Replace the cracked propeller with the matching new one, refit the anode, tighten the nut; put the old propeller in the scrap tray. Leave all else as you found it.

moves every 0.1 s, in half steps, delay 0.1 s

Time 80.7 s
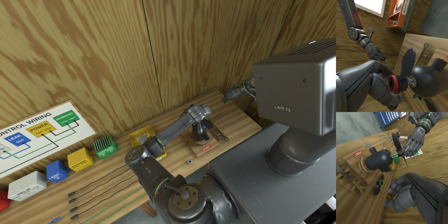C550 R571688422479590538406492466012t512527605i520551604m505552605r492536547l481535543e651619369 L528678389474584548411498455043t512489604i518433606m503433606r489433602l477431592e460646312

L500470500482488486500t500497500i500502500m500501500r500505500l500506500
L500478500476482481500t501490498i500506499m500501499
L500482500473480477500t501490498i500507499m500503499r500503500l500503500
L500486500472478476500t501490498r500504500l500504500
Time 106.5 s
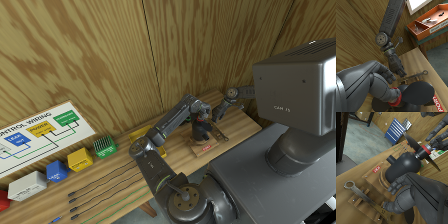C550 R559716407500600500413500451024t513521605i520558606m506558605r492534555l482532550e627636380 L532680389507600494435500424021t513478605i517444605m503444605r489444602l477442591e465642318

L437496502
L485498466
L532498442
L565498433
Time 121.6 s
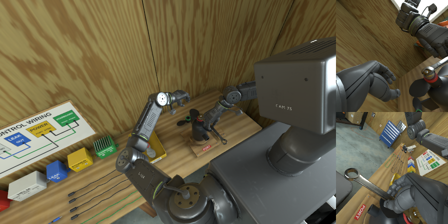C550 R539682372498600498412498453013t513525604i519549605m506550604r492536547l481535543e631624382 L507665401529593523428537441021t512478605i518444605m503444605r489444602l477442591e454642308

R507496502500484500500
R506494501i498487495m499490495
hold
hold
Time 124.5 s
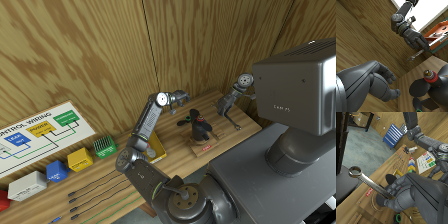C550 R560677391499600499412499452013t513527604i520552606m506553605r492536547l481535543e645617375 L508665401529593523428537441021t512478605i518444605m503444605r489444602l477442591e454642308

R510574555
R501592542502502499500
R494608532
R489618525
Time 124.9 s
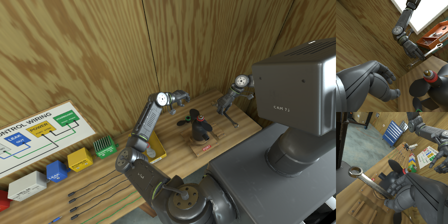C550 R561693402500600499412499453013t513527604i520552606m506553605r492536547l481535543e639624378 L508664401529593523428537441021t512478605i518444605m503444605r489444602l477442591e454642308

R485624521e440556517
R486624518e437560512
R488620511
R492616506
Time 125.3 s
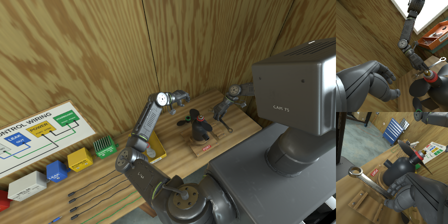C550 R560712406500600499412499453013t513527604i520552606m506553605r492536547l481535543e632631379 L507664401529593523428537441021t512478605i518444605m503444605r489444602l477442591e454642308

R494610499
R498604497
R499582496t501514495m499493497
R498558494
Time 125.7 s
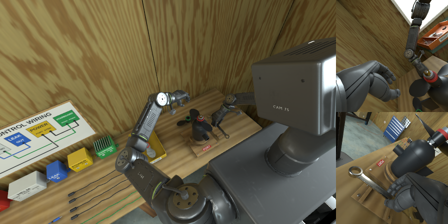C550 R559731407500600499412499453013t513527604i520552606m506553605r492536547l481535543e622643378 L508664401529593523428537441021t512478605i518444605m503444605r489444602l477442591e454642308

R499534496
R499522496t501511497i499494498m499495498
Rt500504499i500498499m500498499
R498504497t500499500i500501500m500501500
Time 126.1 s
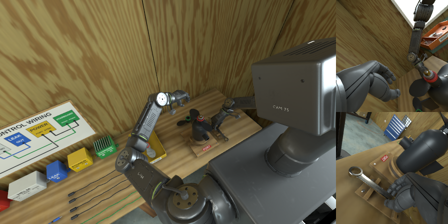C550 R559738407500600500412500453014t513526604i519552606m505553605r492536547l481535543e617648376 L507664401529593523428537441021t512478605i518444605m503444605r489444602l477442591e454642308

Rt500499500i500501500m501502500
Rt500499500i500502500m500502500
Rt500498500i500503500m500503500
Rt500496500i500506500m500504500r500499501l500500501
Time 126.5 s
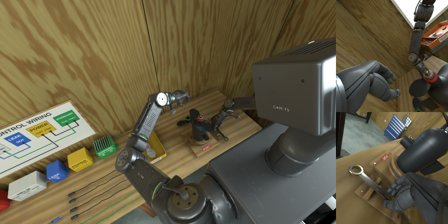C550 R559739406500600500412500453019t513524605i520554606m506555605r492536547l481535543e617649376 L507664401529593523428537441021t512478605i518444605m503444605r489444602l477442591e454642308

Ri500504500m500502500r500498503
Rt500498500r500499505l501498504
Rr500499504l501499503
R500494497i500499499l501499505
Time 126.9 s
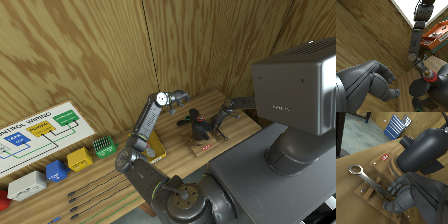C550 R559739406500600500412500453025t513521605i520558606m506558605r492534551l482534545e617649376 L507664401529593523428537441021t512478605i518444605m503444605r489444602l477442591e454642308

R500478497r500500502
R500460497r500500502l500499503e518472511
R500446497l500500501
R500444497r500500502l500500501
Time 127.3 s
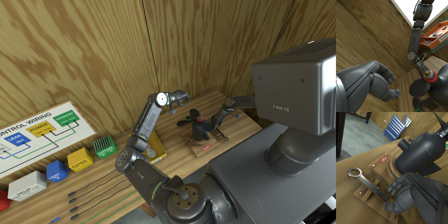C550 R559733407500600500412500453024t512521605i520557605m506557605r492534554l482533549e620645378 L507664401529593523428537441021t512478605i518444605m503444605r489444602l477442591e454642308

R500460497
hold
hold
hold
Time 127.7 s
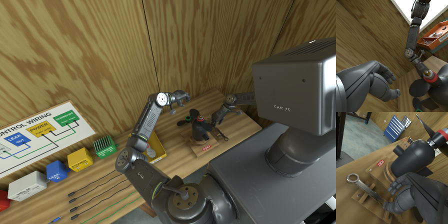C550 R559729406500600500412500453025t512521605i520557605m506557605r492534555l482533550e623642378 L507664401529593523428537441021t512478605i518444605m503444605r489444602l477442591e454642308

hold
R516460501497506510500t500495500i500506500m499506500 L470496465505488496500t500506500i500494500m500494500r500494500l500494500
R535424504493512520500t500489500i500512500m499511500 L440494432508476494500t500511500i500489500m500488500r500489500l500491500
R549394506490518527500t500484500i500516500m500516500 L416490405511466492500t500516500i500484500m500484500r500485500l500484500e427508373
R552388504488520528500t500487500i500513500m500513500 L411490399511464492500t500515500i500486500m500486500r500486500e432500364
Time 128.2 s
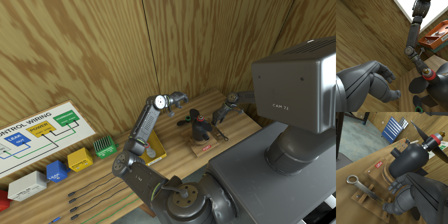C550 R562721407493600498410493457039t512514605i520566605m505565605r492534555l482533550e632638376 L501664395529591528434540436036t512485605i518436605m503436605r489436602l477435592e447644296

R554386505487520529500 L410490400511464492500t500510500e444492363
R553388508488518531500 L412492403510466490500l500498500e456484361
R554390510488520531500 L411492406510466490500l500498499
R551396509487518529500 L417492410510468490500
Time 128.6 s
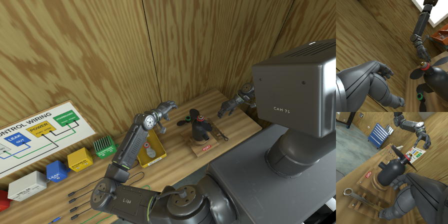C550 R571702408475597493408474469060t512504605i520576605m505576605r492534555l482533550e645629371 L485662379526588541452548427059t512497605i518425605m503425605r489425602l477424591e437641271

R536426506491512521500 L442494434508476494500
R517460500
R504486499498502504500
L498500501
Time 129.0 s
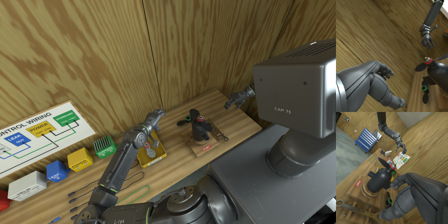C550 R576690409464593491410463477060t512503605i520576605m505576605r492534555l482533550e650625368 L476661368523585548463553424060t512497605i518425605m503425605r489424602l477426592e436638260

hold
hold
R502498496
L501498494
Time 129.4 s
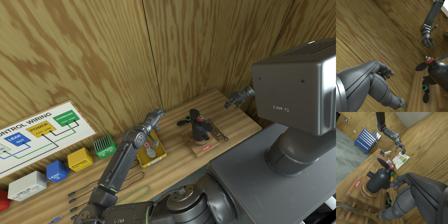C550 R576690410464593491410463477060t512503605i520576605m505576605r492534555l482533550e650625368 L476661369523585547463553423060t512497605i518425605m503425605r489424602l477426592e436638260

hold
hold
hold
hold
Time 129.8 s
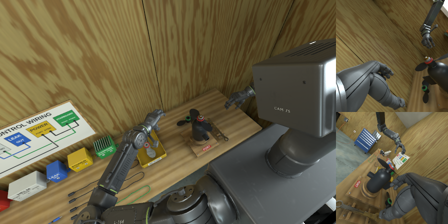C550 R576690410464593491410463477060t512503605i520576605m505576605r492534555l482533550e650625368 L476661369523585547463553423060t512497605i518425605m503425605r489424602l477426592e435638259

hold
hold
hold
hold
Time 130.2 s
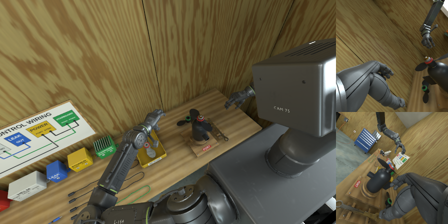C550 R576690409464593491410463477060t512503605i520576605m505576605r492534555l482533550e650625368 L476661369523585547463553423060t512497605i518425605m503425605r489424602l477426592e435638259

hold
hold
hold
hold
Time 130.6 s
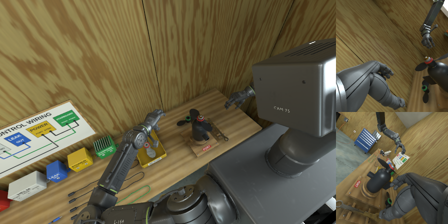C550 R576690410464593491410463477060t512503605i520576605m505576605r492534555l482533550e650625368 L476661369523585547463553423060t512497605i518425605m503425605r489424602l477426592e435638259

done
